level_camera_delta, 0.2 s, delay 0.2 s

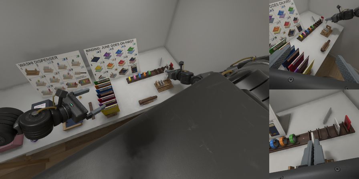R 274 682 564, -33 57 75, 93 7 35, 3. L -187 447 204, 55 53 65, 74 6 -67, 110. Base. Camera 1606, 0 87 49, 100 0 0

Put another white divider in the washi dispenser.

R493534437502500507497 L500500500 B500500500
